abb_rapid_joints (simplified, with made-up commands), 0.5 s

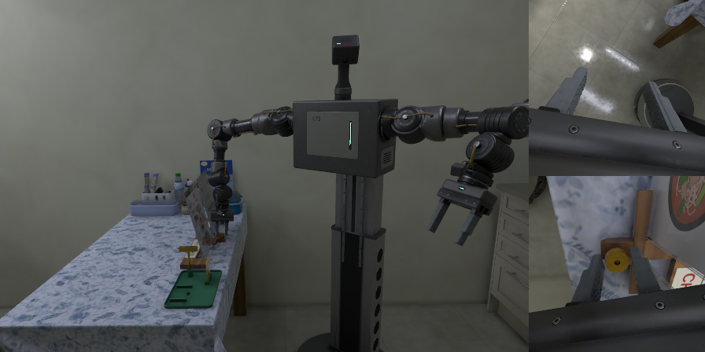R joints 47 85 -119 104 -15 -21 44, 181 -585 42, 5 -7 -100, 79 -61 8, 34. L joints 30 95 -27 125 -59 4 -87, 423 468 382, 43 -27 -86, -53 -85 0, 70. Torso joints 901. Base. Camera 1266 643 705, -74 -64 -23, -65 76 -3
T_ROB_R: MoveAbsJ [46.6,85.1,-119.3,103.6,-15.4,-20.6,44.4], v10, fine, tool0;
T_ROB_R: g_MoveTo 33.6;
T_ROB_L: MoveAbsJ [29.5,95.2,-27.2,124.7,-58.8,4.3,-86.8], v10, fine, tool0;
T_ROB_L: g_MoveTo 70.0;
Set_torso [900.7];
Set_base [0.0,0.0,0.0];

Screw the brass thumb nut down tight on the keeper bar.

T_ROB_R: MoveAbsJ [44.0,85.2,-116.3,103.5,-16.2,-20.5,48.0], v30, fine, tool0;
T_ROB_R: g_MoveTo 18.6;
